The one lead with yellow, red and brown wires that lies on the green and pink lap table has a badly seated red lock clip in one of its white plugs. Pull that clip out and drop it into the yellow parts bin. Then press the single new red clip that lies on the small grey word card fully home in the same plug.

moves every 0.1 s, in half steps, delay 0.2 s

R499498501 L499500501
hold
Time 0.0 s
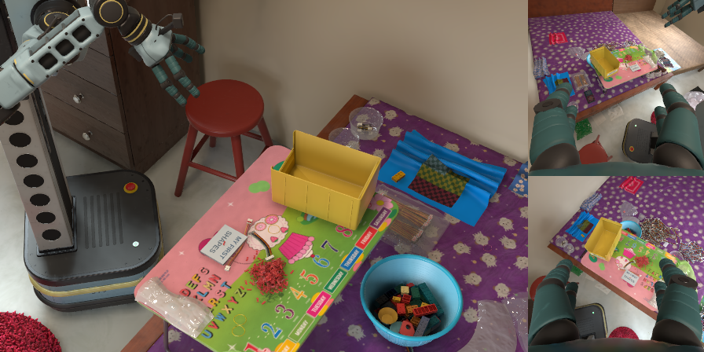C549 R464767554565576499496502400112t519434631i519566631m481566631r481434631e366763529 L469755683531558425411489456112t519566631i519434631m481434631r481566631e418784756

hold
R496500501 L496498501
L496498501
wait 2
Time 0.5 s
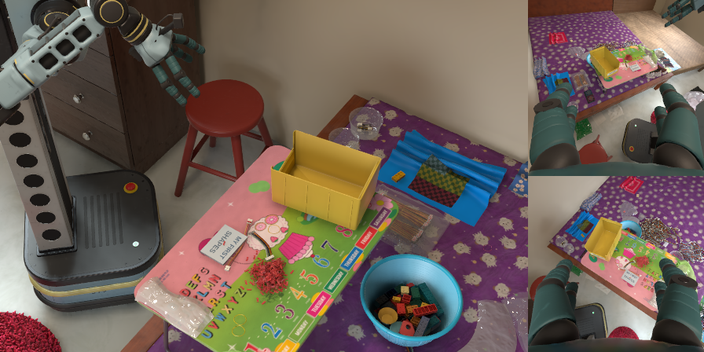C549 R464767554565576499496502400112t519434631i519566631m481566631r481434631e366763529 L469755683531558425411489455112t519566631i519434631m481434631r481566631e418784756

hold
R499498501
Rt500501500i500499500m500499500r500501500
Rt500512500i500488500m500488500r500512500 L499508490494496505500
L501522469487488515500
Rt500511500i500489500m500489500r500511500 L506540445479480527500
Rt500510499i500490499m500490499r500510499 L510552425473474536500
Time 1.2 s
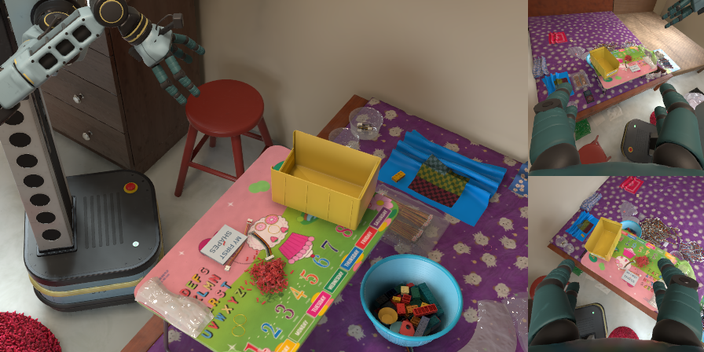C549 R464767554565576499496502400098t519443632i519558632m481558632r481442632e366763529 L469756681531557424413485453112t519566631i519434631m481434631r481566631e418785756

Rt500511498i500490499m500490499r500510499 L515564410467468544500
Rt500511494i500489496m500489496r500511496 L516572396460464551500
Rt500514485i500488488m500488488r500512488 L516580387457460556500
Rt500516483i500483482m500483482r500517482 L516584382454458559500
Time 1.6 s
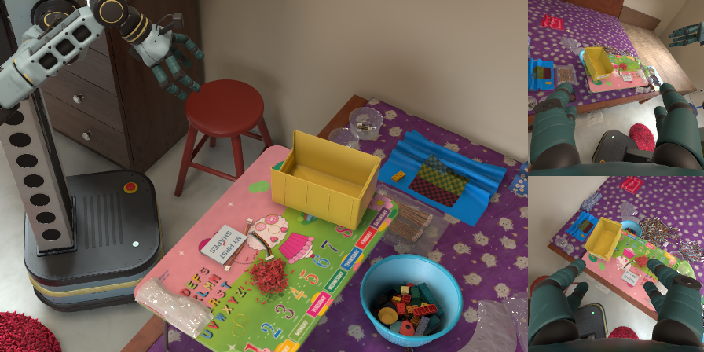C549 R464767554565576499496501400074t519456629i519546631m481546631r481454631e366763529 L472767666532550420430455444112t519566631i519434631m481434631r481566631e419793752

Rt500513486i500485484m500485484r500515484 L515584380455458558500e507570442
Rt500510491i500489488m500489488r500511488 L515580383454458556500e504572434
Rt500509495i500491492m500491492r500509492 L513574390458460552500e502570428
Rt500509497i500492495m500492495r500508495 L511568400461464549500
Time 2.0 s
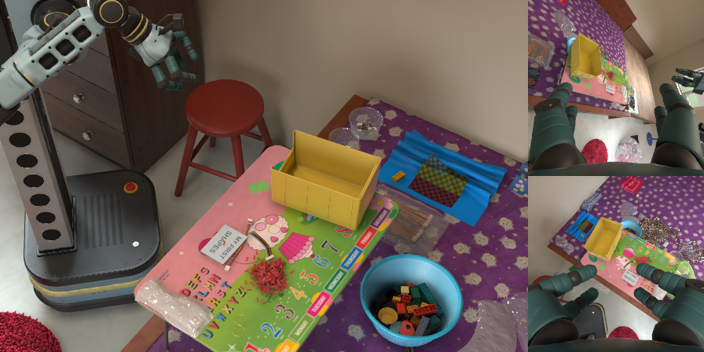C549 R464767554565576499496501400040t519473612i519529614m481529614r481471614e366763529 L476781645536540416467421448112t519566631i519434631m481434631r481566631e420804742

Rt500509498i500491497m500491497r500509497 L509560413466468542500
Rt500506499i500491499m500491499r500509499 L509554424470472536500
Rt500504500i500495500m500495500r500505500 L507544437476476530500
Rt500501500i500499500m500499500r500501500 L505536449479480525500
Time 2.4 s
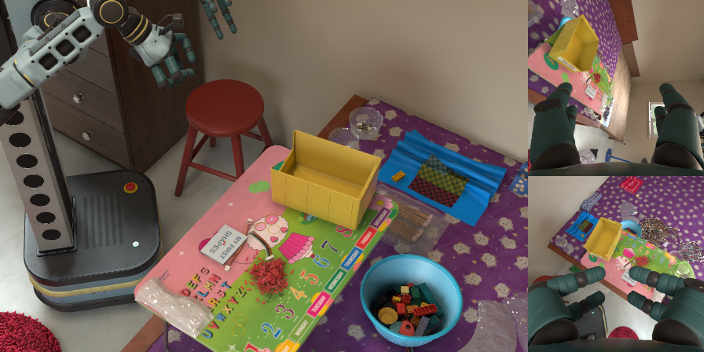C549 R464767554565576499496501400020t519483609i519519609m481519609r481481609e366763529 L478792628543533416500407463112t519566631i519434631m481434631r481566631e420815730

Rt500503499i500496498m500496498r500504498 L501524466487486518500
Rt500501500i500499500m500499500r500501500 L501512483
Rt500502499i500495498m500495498r500505498 L499504496
Rt500504497i500493496m500493496r500507496
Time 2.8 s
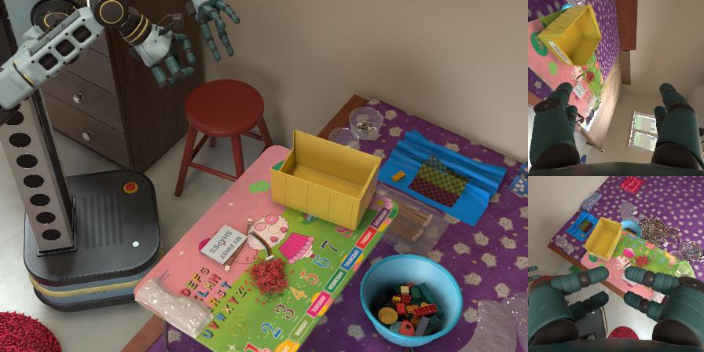C549 R464767554565576499496502400015t519485608i519516608m481516608r481484608e366763529 L479797621546531417515405473112t519566631i519434631m481434631r481566631e418819723

Rt500499501i500500501m500500501r500500501
hold
Rt500497502
hold
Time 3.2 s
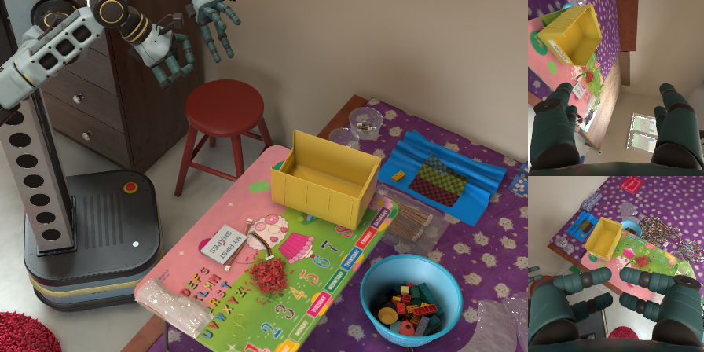C549 R464767554565576499496502400011t519486608i519513608m481513608r481487608e366763529 L479798621547531417515405473112t519566631i519434631m481434631r481566631e418819722

R494496503 L496498504
hold
hold
hold
L499498501
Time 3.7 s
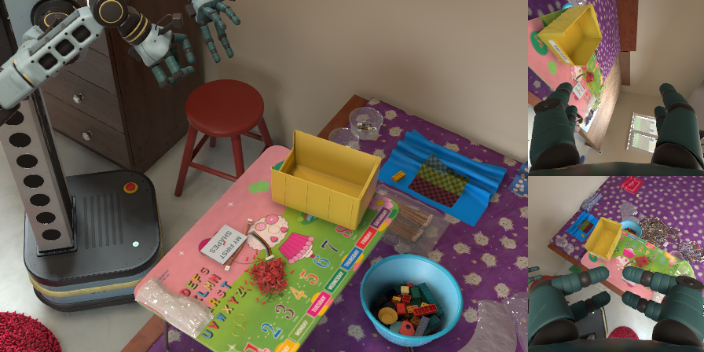C549 R463767554565576499496502400014t519485609i519515609m481515609r481485609e366763529 L479798621547531417515405473112t519566631i519434631m481434631r481566631e418820722

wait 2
R498498507503500500500
R501498516510504499500
R506498527521506497500e499494501
R511498541534510496500e494490503
R516496553550514495500e494484505
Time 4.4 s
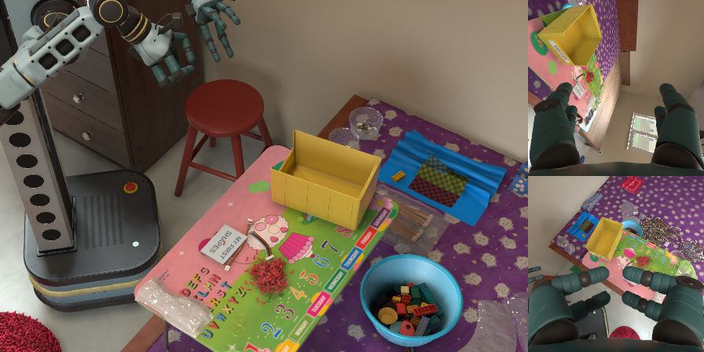C549 R464767555565576501495505400014t519485609i519515609m481515609r481485609e367763529 L479797621547531417515405473112t519566631i519434631m481434631r481566631e418819722

R519492567564520496500e496486504
R521488576578526499500e497482506
R523480584592532502500e498478507
R526472590606536509500e500472508
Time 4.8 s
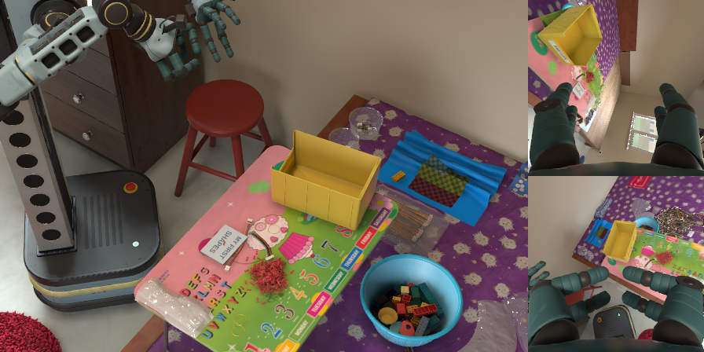C549 R467766564567572514488530405014t519485609i519515609m481515609r481485609e366760530 L479797621547531417515405473112t519566631i519434631m481434631r481566631e418819722

R529462593621542516500e500470508
R532452588635548525500e501468510
R537440575646552534500e504466510
R544434557658556542500e505464512
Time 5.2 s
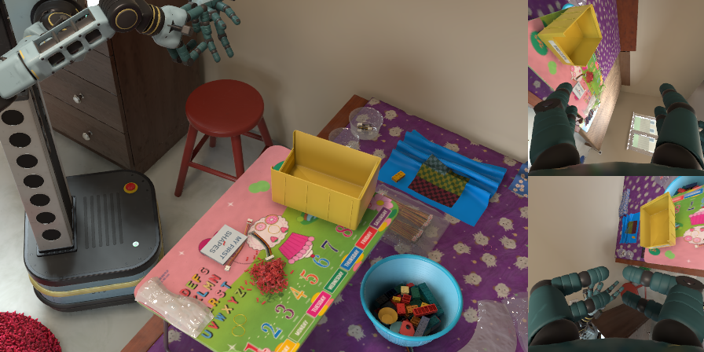C549 R472762579570559540468576444014t519485609i519515609m481515609r481485609e366755531 L479797621547531417515405473112t519566631i519434631m481434631r481566631e418819722

R554430535668560549500e509462513
R562434508676564555500e512462513
R570442479684566558500
R574456448692568557500
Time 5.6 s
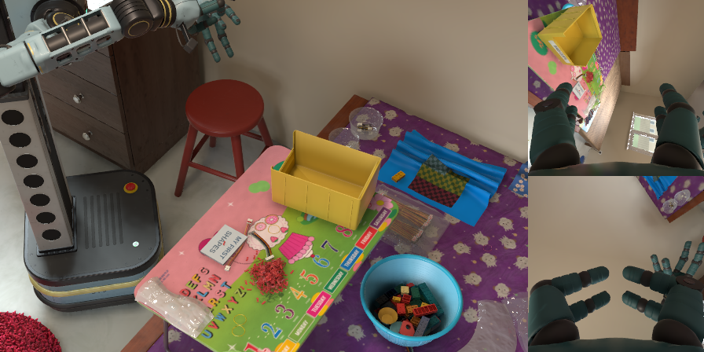C549 R481749591578526557443566549014t519485609i519515609m481515609r481485609e368746534 L479798621547531417515405473112t519566631i519434631m481434631r481566631e418820722

R575468422700570552500e529464511
R569476404709570544500e538472506
R561484398719570534500e551480499
R549494397721572525500e563498488
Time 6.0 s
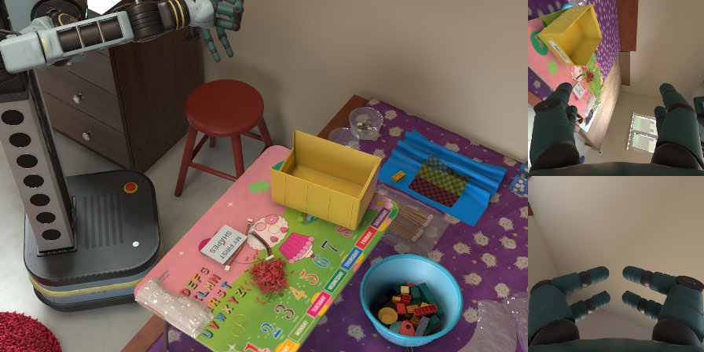C549 R495741581594499534470456584014t519485609i519515609m481515609r481485609e372740536 L479797621547531417515405473112t519566631i519434631m481434631r481566631e418819722

R542510383700578519500e576524476
R540532357652584523500e592562461
R536560336597578544500e600596454
R526602340560556568500e602618460
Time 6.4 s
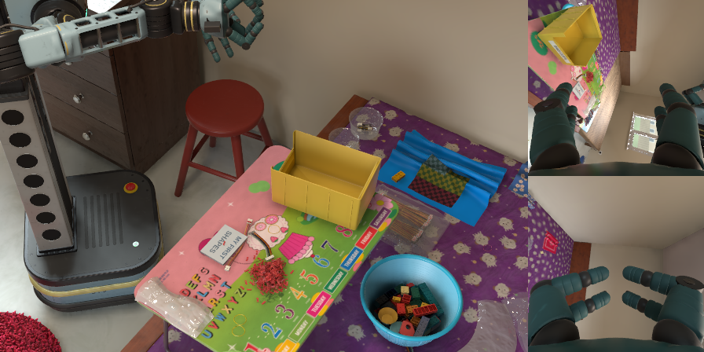C549 R504740564600499491499400497014t519485609i519515609m481515609r481485609e380740534 L479797621547531417515405473112t519566631i519434631m481434631r481566631e418819722

R509642372545528587500e595628473
R491670416544498595500e584626488
R475682461549474594500e574622500
R462678500556454584500e562616511
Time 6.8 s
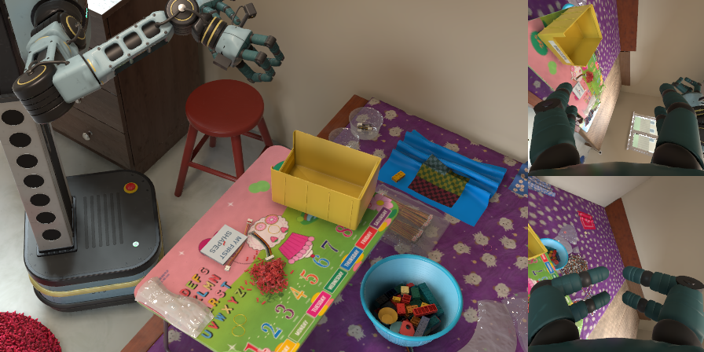C549 R509760534580550466526421445014t519485609i519515609m481515609r481485609e401764527 L479798621547531417515405473112t519566631i519434631m481434631r481566631e418819722

R451664529558440572500e552608518
R446642547560434556500e540600523
R445616556559434541500e534586525
R448590556555438528500e527574527
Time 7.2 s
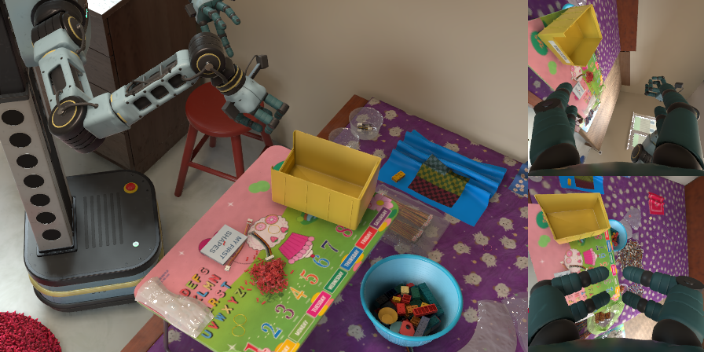C549 R503791534549587508572465440014t519485609i519515609m481515609r481485609e410783529 L479798621547531417515405473112t519566631i519434631m481434631r481566631e418820722

R454568551549446518500e523560525
R460550542542456510500e518548522
R469534531532468506500e513534518
R479520522521480502500
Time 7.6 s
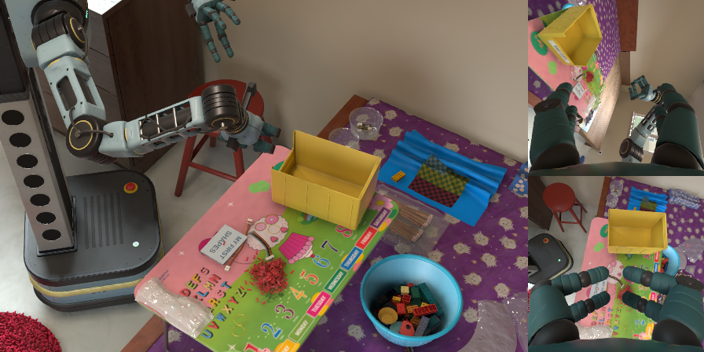C549 R495807544524583550593494464014t519485609i519515609m481515609r481485609e414795533 L479798621547531417515405473112t519566631i519434631m481434631r481566631e418820722

R488508511510490502500
hold
hold
hold
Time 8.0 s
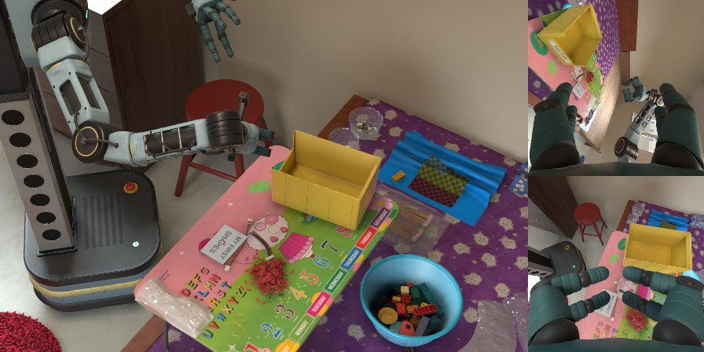C549 R491810548517577562597500475014t519485609i519515609m481515609r481485609e414797535 L479797621547531417515405473112t519566631i519434631m481434631r481566631e418820722

hold
R497502503 L497504503
R497512503e504514502 L497512503e500516497
R497526503e504528502 L497526503e500530497
R497538503e504542502 L499538501e502542496
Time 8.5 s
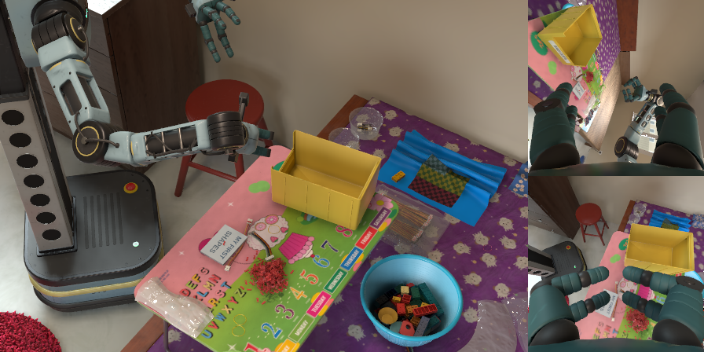C549 R491811548516577562597500475014t519485609i519515609m481515609r481485609e415797535 L479798621547531417515405473112t519566631i519434631m481434631r481566631e418820723

R499550501e501548501 L499550501e499548499
R497560503e499554501 L499560501e496554501
R496558501e500554500 L496558501e497554500
R496554501e500554500 L496556501e500552500
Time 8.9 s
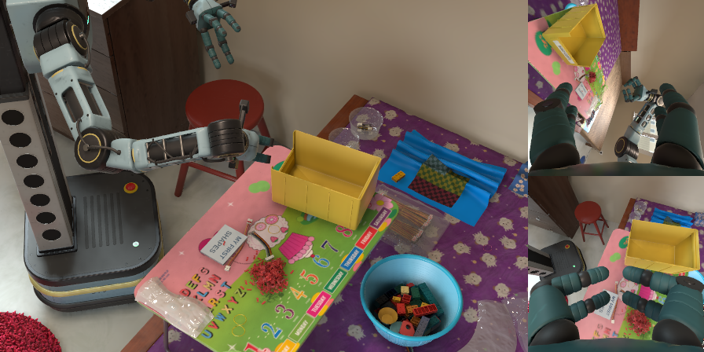C549 R491818548516577562597500475014t519485609i519515609m481515609r481485609e415806535 L479805621547531417515405473112t519566631i519434631m481434631r481566631e417829722

R496550501e503552500 L496550501e501552499
R497550503e503552500 L499550501e501552499
R497550503e503552500 L499550501e501552499
R497550503e503552500 L499552501e500552500
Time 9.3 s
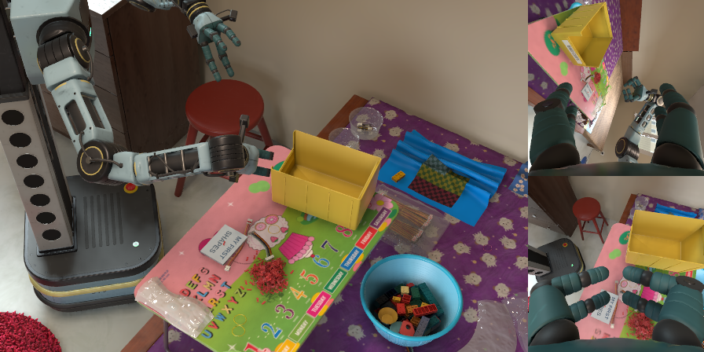C549 R491827548516577562597500475014t519485609i519515609m481515609r481485609e414813535 L479815621547531417515405473112t519566631i519434631m481434631r481566631e417836723

R496548501e503550500 L497548503e501550499
R496548501e503550500 L497548503e501550499
R499548501e503550500 L497548503e501550499
R499550501e503550500 L499550501e501552499
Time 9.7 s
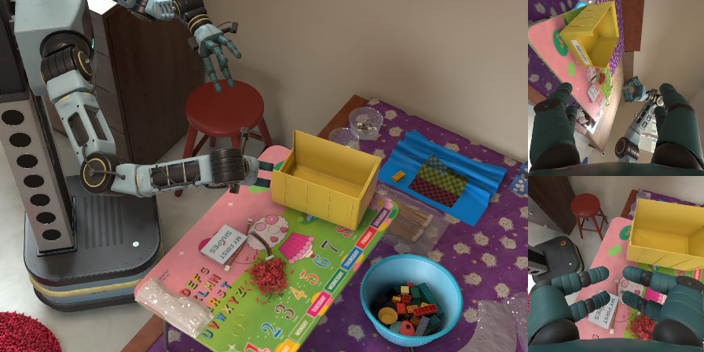C549 R491838548516577562597500475014t519485609i519515609m481515609r481485609e414825535 L479825621547531417515405473112t519566631i519434631m481434631r481566631e417847723

R499552501e503552500 L499552501e501552499
R497552503e501554501 L499552501e501552499
R497550503e501552501 L496550501e500552500
R497548503e501550501 L497550503e500550500
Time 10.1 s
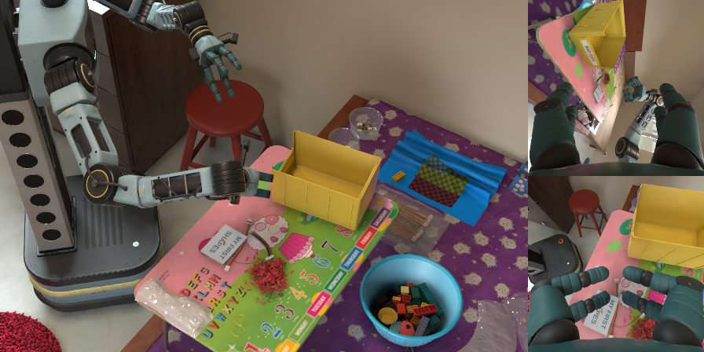C549 R491846548516577562597500475014t519485609i519515609m481515609r481485609e414832535 L479833621547531417515405473112t519566631i519434631m481434631r481566631e417854722

R496546501e503548500 L499548501e501550499
R496544501e503548500 L499546501e503548497
R497538500e504546499 L497538500e506546497
R499526501e506534500 L496526501e506534497
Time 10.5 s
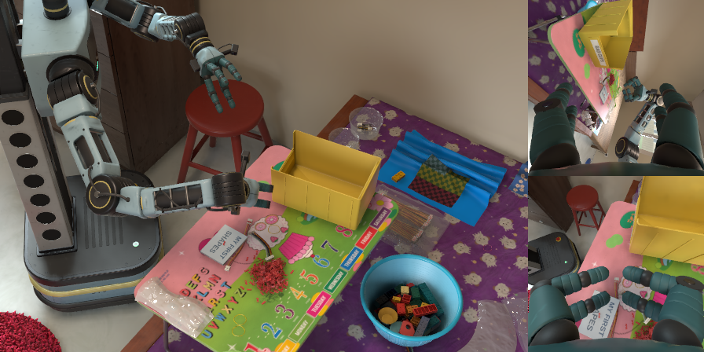C549 R491856548516577562597500475014t519485609i519515609m481515609r481485609e414843535 L479843621547531417515405473112t519566631i519434631m481434631r481566631e417865722

R499514501 L499512501
hold
L499500501
hold
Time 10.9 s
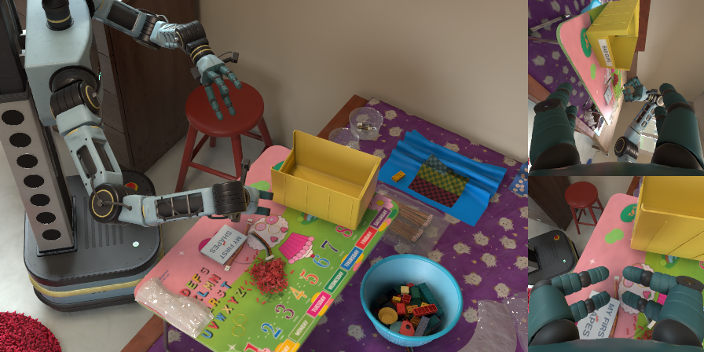C549 R491861548516577562597500475014t519485609i519515609m481515609r481485609e415848535 L479848621547531417515405473112t519566631i519434631m481434631r481566631e418870722

hold
hold
R501522513e490500495
R505548526500504500500e478502491
R506566533e472506490
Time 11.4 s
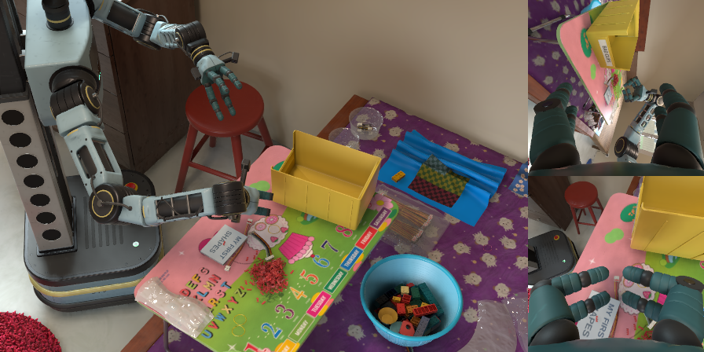C549 R492862548516577562597500475014t519485609i519515609m481515609r481485609e414848535 L479848621547531417515405473112t519566631i519434631m481434631r481566631e418870722

R507568534500506500500e478514496
R507558529
R505546523501504499500
R501528513
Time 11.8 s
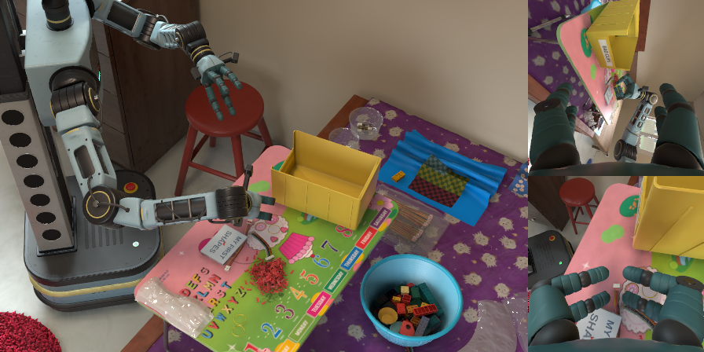C549 R493873554517577562596500472014t519485609i519515609m481515609r481485609e411849534 L479848621547531417515405473112t519566631i519434631m481434631r481566631e418870722

hold
hold
hold
R499508501499502499500
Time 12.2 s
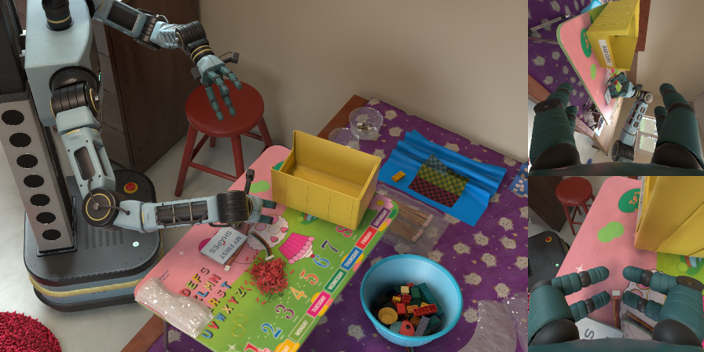C549 R494877555518576562596500471014t519485609i519515609m481515609r481485609e410851534 L479848621547531417515405473112t519566631i519434631m481434631r481566631e418870722

R499518501500506500500
R499520501500506500500
R499516501500506500500
R499510501
R499508501
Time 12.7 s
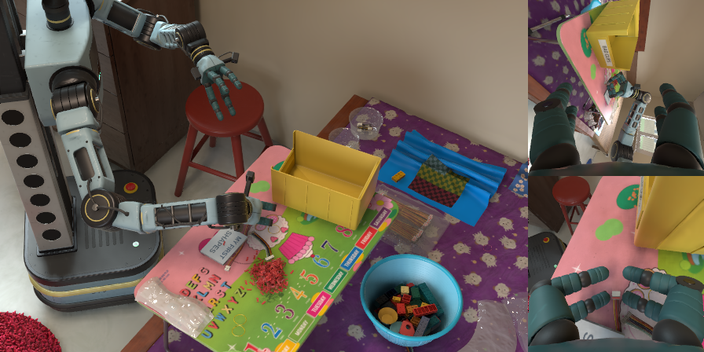C549 R494880555520576562595500469014t519485609i519515609m481515609r481485609e409853534 L479848621547531417515405473112t519566631i519434631m481434631r481566631e418870722

R499506501500502500500
R499506501
hold
hold
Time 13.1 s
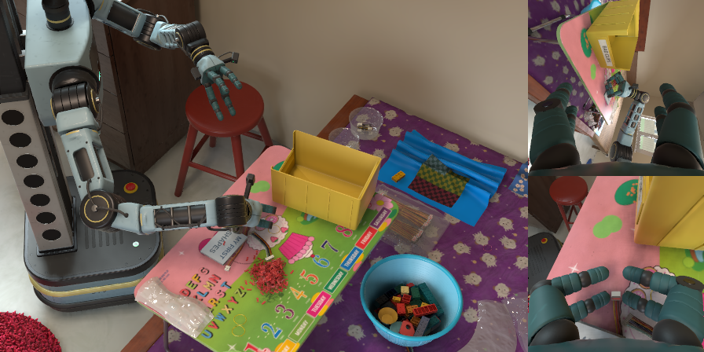C549 R494881555521576561595500468014t519485609i519515609m481515609r481485609e408853535 L479848621547531417515405473112t519566631i519434631m481434631r481566631e418870722

hold
R499500501
R499502501
hold
hold
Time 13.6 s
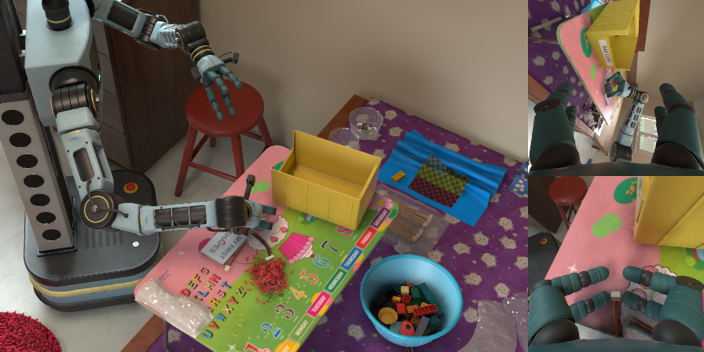C549 R494882555521576561594500467014t519485609i519515609m481515609r481485609e408854535 L479848621547531417515405473112t519566631i519434631m481434631r481566631e418870722

hold
R496500501
R496502501
hold
R499502501
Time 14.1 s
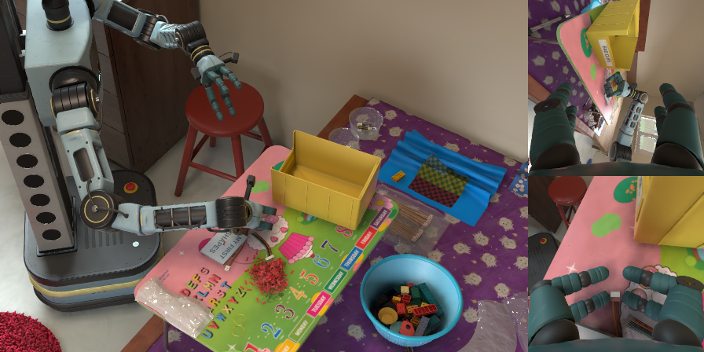C549 R494882555521576561594500467014t519485609i519515609m481515609r481485609e408854535 L479848621547531417515405473112t519566631i519434631m481434631r481566631e418870722

hold
R499502501500502500500
hold
hold
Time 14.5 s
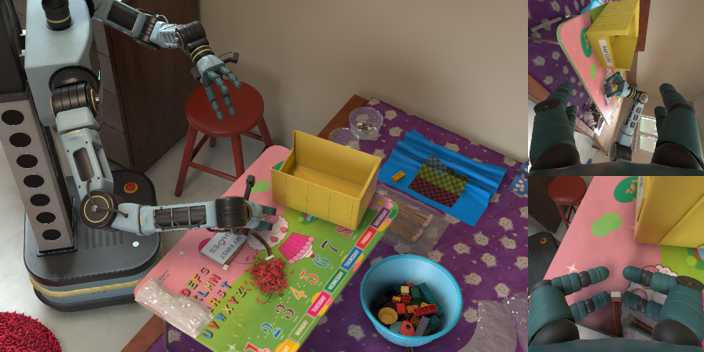C549 R494883555521576561594500467014t519485609i519515609m481515609r481485609e408854535 L479848621547531417515405473112t519566631i519434631m481434631r481566631e418870722

R497498500500500500500
R497494500m500499500
hold
R497494500
hold
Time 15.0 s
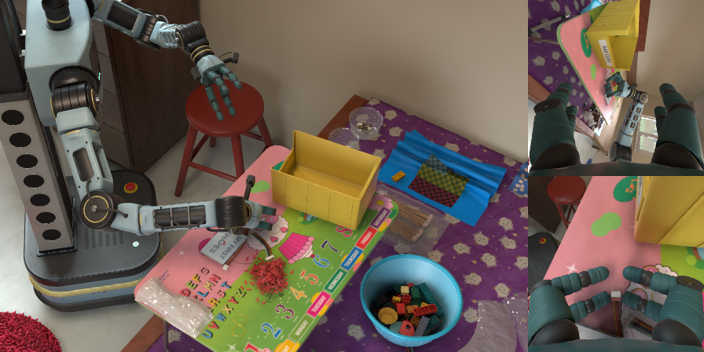C549 R494882555521577561594500466014t519485609i519515609m481515609r481485609e408854535 L479848621547531417515405473112t519566631i519434631m481434631r481566631e418870722

Rm500501500
hold
Rt500505500i500495500m500495500r500505500
Rm500495500
Rt500505500i500495500r500505500
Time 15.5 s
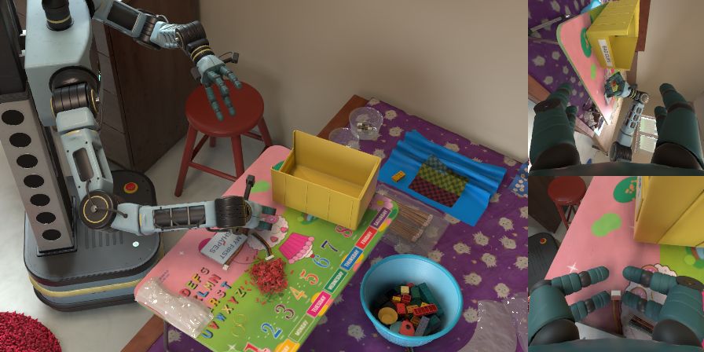C549 R494882555521576561594500466014t519485609i519515609m481515609r481485609e408854535 L479848621547531417515405473112t519566631i519434631m481434631r481566631e418870722

Rt500505500i500495500m500495500r500505500
Rt500505500i500495500m500495500r500505500
Rt500505500i500495500m500501500r500500499
Rt500500499i500499499m500499499r500501499
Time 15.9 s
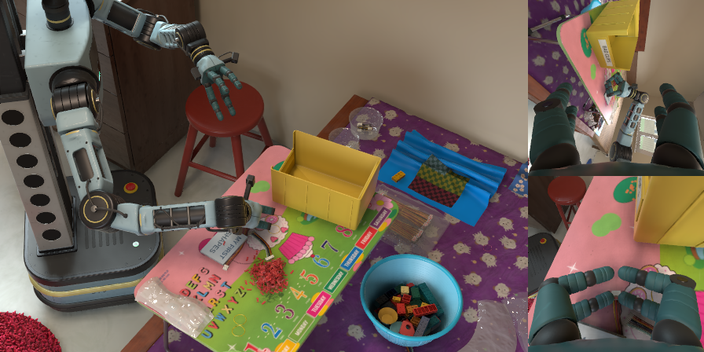C549 R494882555522576561594500466002t519491609i519509609m481510609r481490609e408854535 L479848621547531417515405473112t519566631i519434631m481434631r481566631e418870722

Rt500500498i500498497m500497497r500504497
Rt500500499i500499498m500497499r500503499
Rt500501499i500498498m500496498r500504498
Ri500499499m500497498r500503498
Rm500497499
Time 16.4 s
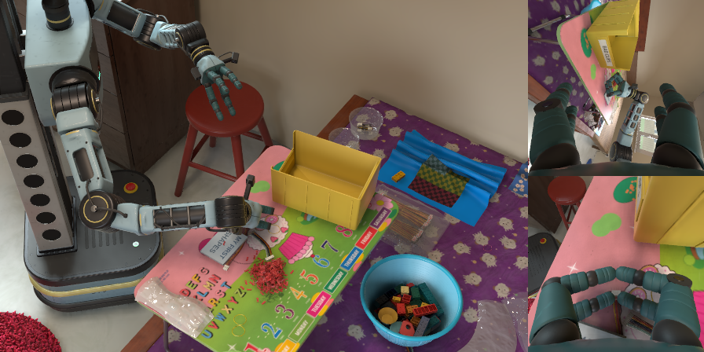C549 R494882555521577561594500466000t519493608i519507608m481509609r481491609e408854535 L479848621547531417515405473112t519566631i519434631m481434631r481566631e418870722

R499498501
R499488501
R500478500
R503472497500504500500
R509472492500510500500
R516476488501516499500
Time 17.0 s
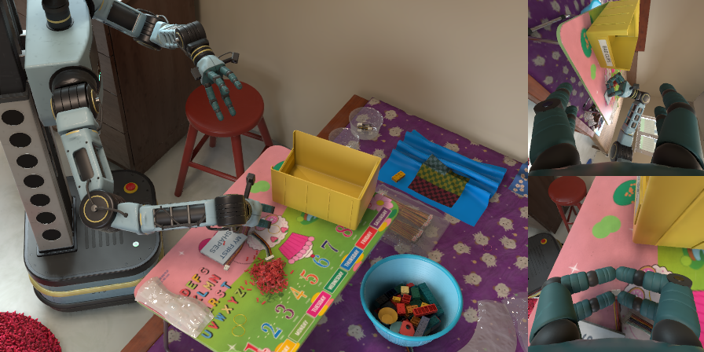C549 R494879555522577561594500466000t519493608i519507608m481509610r481491609e408853534 L479848621547531417515405473112t519566631i519434631m481434631r481566631e418870722

R520478484501518499500
R522480482501520499500
R522482482501520499500
R522482482501520499500
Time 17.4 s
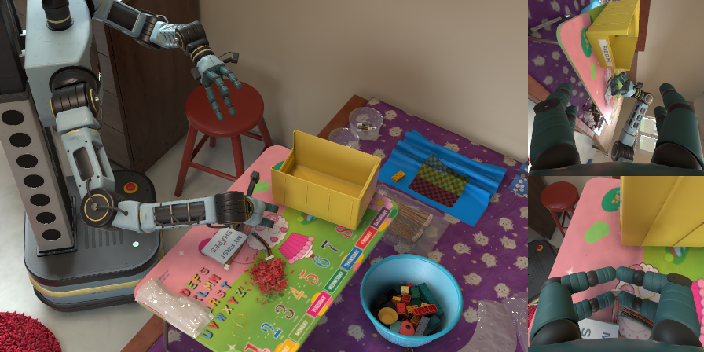C549 R498876552528576559590501457000t519493608i519507608m481509610r481491609e409851534 L479848621547531417515405473112t519566631i519434631m481434631r481566631e418870722

R519486482501518499500
R512490489
R504494496499506499500
hold
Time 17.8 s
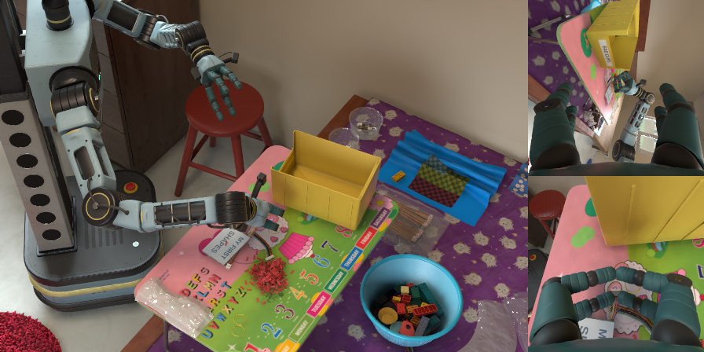C549 R502873549534575556585501447000t519493608i519507608m481509610r481491609e410850534 L479848621547531417515405473112t519566631i519434631m481434631r481566631e418870722

hold
hold
hold
R496494487
R495492472
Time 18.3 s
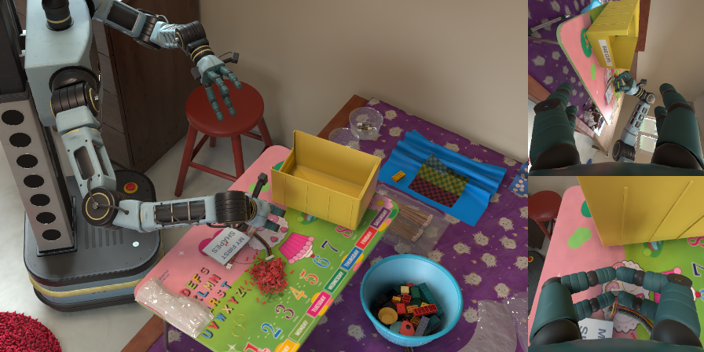C549 R502873548535576555584500447000t519493608i519507608m481509610r481491609e410850534 L479848621547531417515405473112t519566631i519434631m481434631r481566631e418870722

R493488460
R493486457
R495480459
R496474463
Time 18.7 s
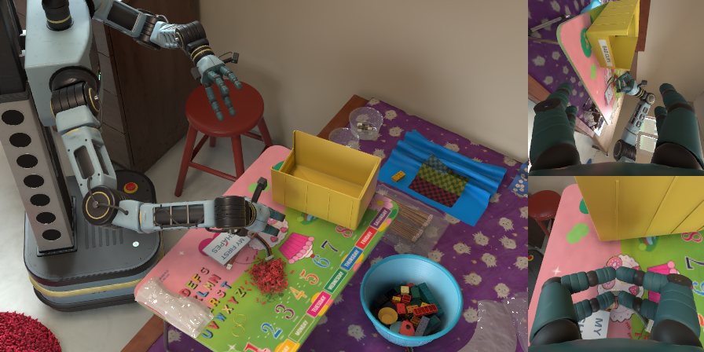C549 R502872543535575556585500447000t519493608i519507608m481509610r481491609e411849534 L479848621547531417515405473112t519566631i519434631m481434631r481566631e418870722

R496470469m500498498r500502499
R497468476t500501500
R496476487m500499499r500501500
hold
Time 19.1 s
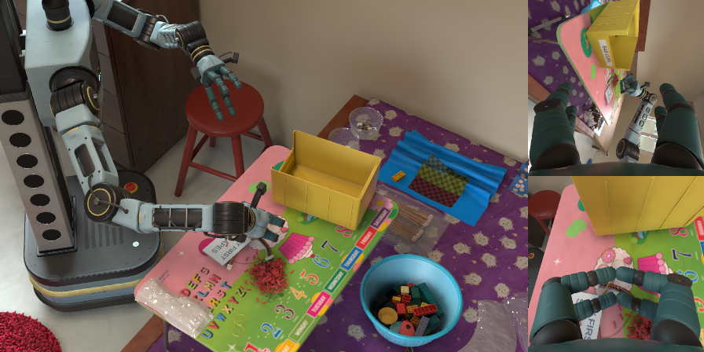C549 R501867536535575556585500447000t519493608i519507608m481507608r481493608e413845533 L479848621547531417515405473112t519566631i519434631m481434631r481566631e418870722

hold
Rr500501500
hold
hold
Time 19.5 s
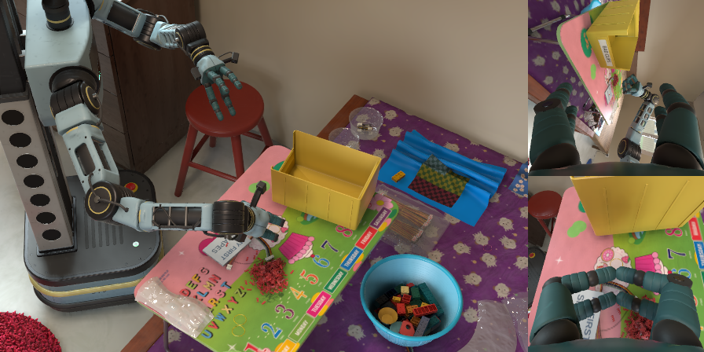C549 R501865535535576555585500447000t519494608i519507608m481507608r481493608e413844533 L479848621547531417515405473112t519566631i519434631m481434631r481566631e418870722

hold
R493508495498530507500
R489516488498560515500
R485520484496582520500
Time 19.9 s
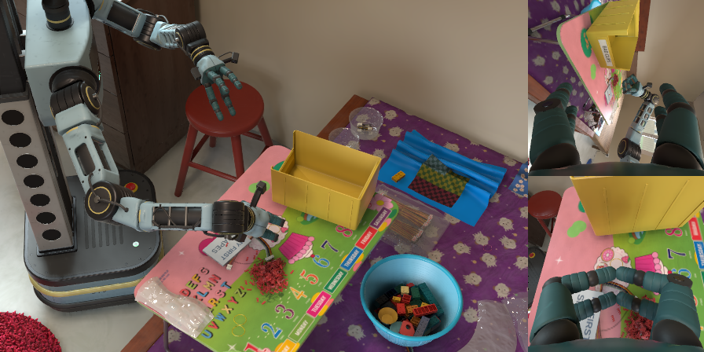C549 R501866535536576554582501443000t519494608i519507608m481507608r481493608e412844532 L479848621547531417515405473112t519566631i519434631m481434631r481566631e418870722

R485520484495590521500
R487522482495592521500
R488522484496594522500
R489522483496594522500
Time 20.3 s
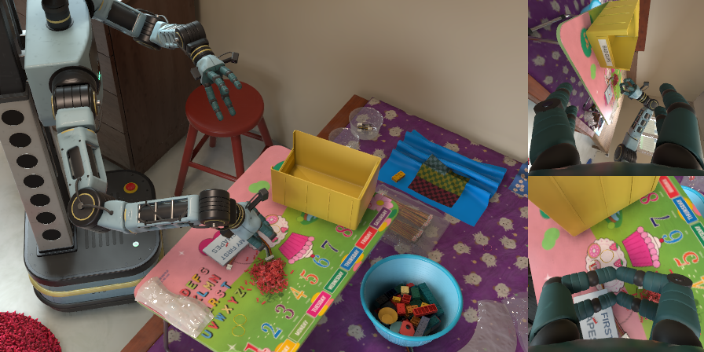C549 R499870531548583529542507409000t519494608i519507608m481507608r481493608e402849531 L479848621547531417515405473112t519566631i519434631m481434631r481566631e418870722

R489522483496592522500
R489522483495592524500
R489524483495590524500
R491528484495584521500
